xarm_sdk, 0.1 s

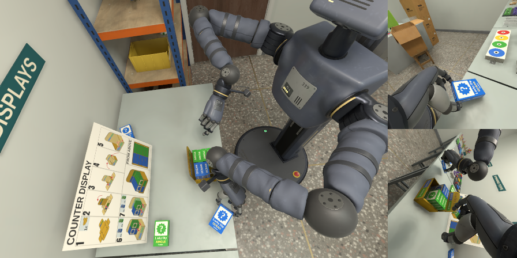R 469 -60 168, 53 -17 -83, 43 90 9, 44, tips 15 7 124, 15 87 125, 6 44 74, -10 40 66, -21 39 59. L 525 253 81, 35 22 -91, 54 -84 0, 34, tips 15 -12 124, 15 -79 125, 6 -44 63, -10 -41 57, -21 -41 51. Base. Camera 595 310 829, -10 -49 -87, -92 37 -11
right.set_servo_cartesian([469.0, -60.3, 167.8, 173.8, 33.0, 151.1])
right.set_gripper_position(387)
right.move_thumb(15.4, 6.5, 124.2)
right.move_index(14.6, 86.6, 125.5)
right.move_middle(6.3, 43.8, 74.0)
right.move_ring(-10.1, 40.1, 66.0)
right.move_little(-21.2, 38.7, 59.2)
left.set_servo_cartesian([524.8, 253.2, 80.6, 179.9, -24.6, 32.6])
left.set_gripper_position(303)
left.move_thumb(14.9, -12.2, 124.2)
left.move_index(15.1, -79.1, 125.5)
left.move_middle(6.1, -43.8, 63.4)
left.move_ring(-9.5, -41.1, 56.8)
left.move_little(-21.4, -40.9, 51.4)
base.move(0.0, 0.0, 0.0)

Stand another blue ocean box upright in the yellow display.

right.set_servo_cartesian([469.2, -60.2, 167.8, 173.8, 33.0, 151.1])
right.set_gripper_position(383)
right.move_thumb(15.3, 6.6, 124.2)
right.move_index(14.6, 86.4, 125.4)
right.move_middle(6.4, 43.8, 73.3)
right.move_ring(-10.2, 41.0, 65.8)
right.move_little(-20.9, 38.6, 59.2)
left.set_servo_cartesian([511.8, 244.6, 85.9, 179.8, -19.5, 41.1])
left.set_gripper_position(170)
left.move_thumb(15.9, -21.7, 123.6)
left.move_index(15.9, -69.8, 124.6)
left.move_middle(6.1, -44.6, 62.7)
left.move_ring(-10.4, -41.9, 56.2)
left.move_little(-21.1, -40.9, 51.2)
